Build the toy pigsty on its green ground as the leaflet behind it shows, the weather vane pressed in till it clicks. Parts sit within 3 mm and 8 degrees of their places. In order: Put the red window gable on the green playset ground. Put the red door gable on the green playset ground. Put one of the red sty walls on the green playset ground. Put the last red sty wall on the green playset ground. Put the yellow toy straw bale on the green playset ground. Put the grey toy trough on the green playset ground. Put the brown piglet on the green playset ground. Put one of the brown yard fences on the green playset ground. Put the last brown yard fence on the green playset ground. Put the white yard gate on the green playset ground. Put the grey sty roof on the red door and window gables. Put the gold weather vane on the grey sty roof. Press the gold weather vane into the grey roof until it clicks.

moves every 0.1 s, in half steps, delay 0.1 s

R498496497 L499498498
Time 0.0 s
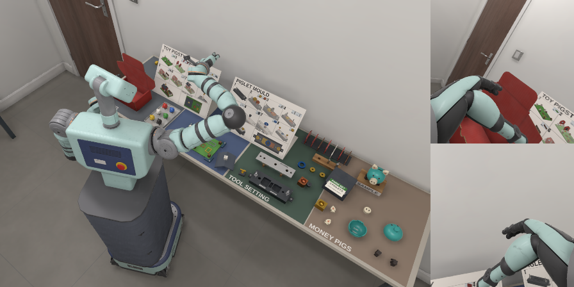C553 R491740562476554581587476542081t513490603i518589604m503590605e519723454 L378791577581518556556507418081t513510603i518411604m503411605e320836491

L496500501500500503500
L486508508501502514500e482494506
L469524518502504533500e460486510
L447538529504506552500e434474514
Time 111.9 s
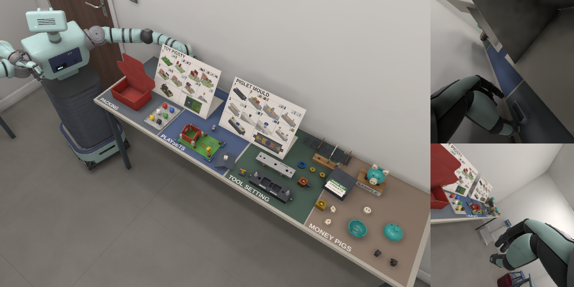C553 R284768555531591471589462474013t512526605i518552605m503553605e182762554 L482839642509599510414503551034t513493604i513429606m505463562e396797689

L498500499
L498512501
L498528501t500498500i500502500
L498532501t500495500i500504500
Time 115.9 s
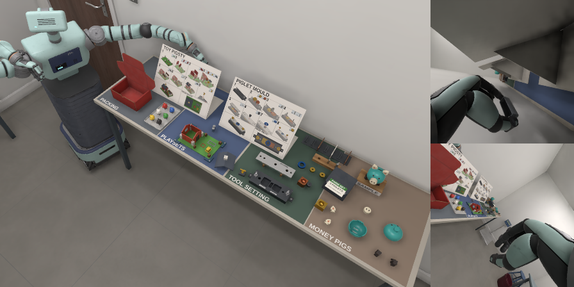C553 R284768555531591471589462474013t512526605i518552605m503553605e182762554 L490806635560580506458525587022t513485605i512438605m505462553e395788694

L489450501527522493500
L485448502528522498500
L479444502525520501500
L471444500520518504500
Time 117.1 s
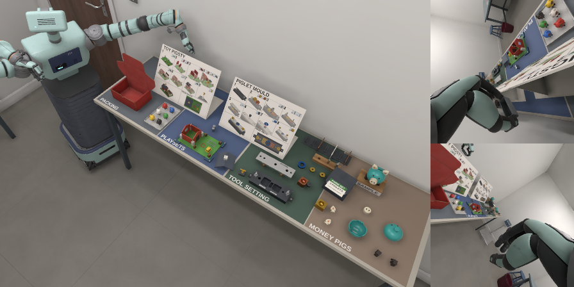C553 R284768555531591471589462474013t512526605i518552605m503553605e182762554 L468777632555583508487499599022t513485605i512438605m505462553e394775692

L445474482498502508500
L441474481498502508500
L434476477498500508500e496486507
L425476472497500510500e493484509
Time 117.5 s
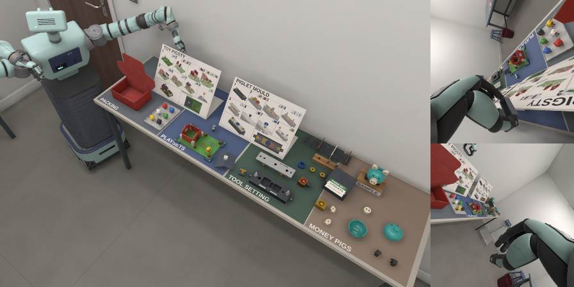C553 R284768555531591471589462474013t512526605i518552605m503553605e182761554 L455773627550586507488499599022t513485605i512438605m505462553e393772695

L416476467495500509500
L409476463495500511500
L403476460495498511500
L401480459495498511500
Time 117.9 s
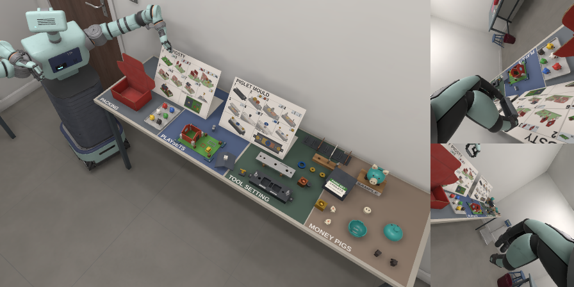C553 R284768555531591471589462474013t512526605i518552605m503553605e182762554 L435768619545589504486502599022t513485605i512438605m505462553e392769696

L401482461493498510500
L401484461493498509500
L401486459495498509500
L401488459495496511500
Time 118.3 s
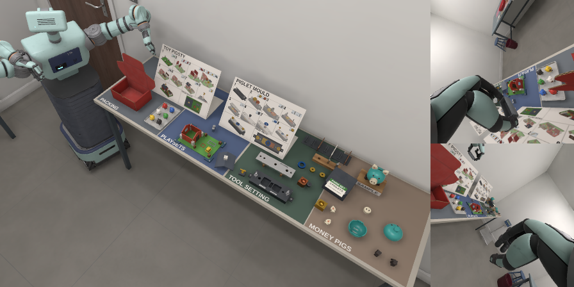C553 R284768555531591471589462474013t512526605i518552605m503553605e182762554 L414766609539592502484505599022t513485605i512438605m505462553e392767692

L401488459493496509500
L401488461493496509500
L401490461493496509500
L401490461493496509500
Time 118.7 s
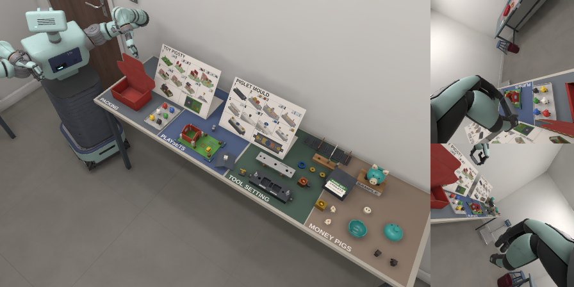C553 R284768555531591471589462474013t512526605i518552605m503553605e182762554 L393764600534594498480509598022t513485605i512438605m505462553e392762683

L404492464495496509500
L414492467495496509500
L432494474496498507500
L454496485
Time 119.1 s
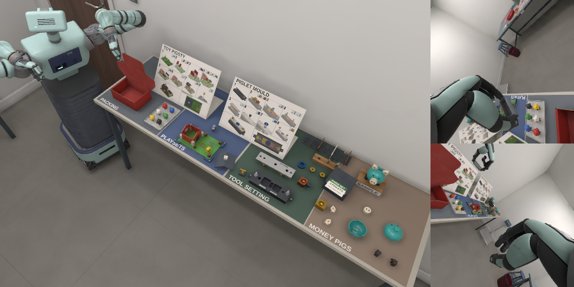C553 R284768554531591471589462474013t512526605i518552605m503553605e182762554 L374763592528596496477511597022t513485605i512438605m505462553e389757673

L477496493498500501500
L494496500498500501500
hold
hold
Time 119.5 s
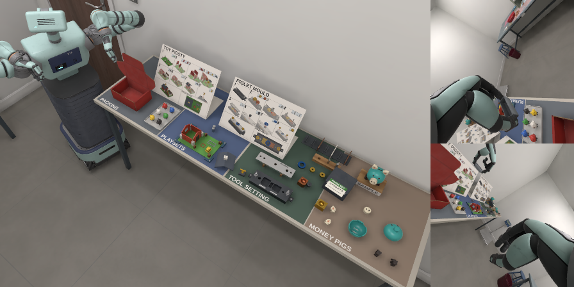C553 R284768555531591471589462474013t512526605i518552605m503553605e182762554 L371763591528596495477512597022t513485605i512438605m505462553e389756672

hold
hold
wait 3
B501497502
B503490507
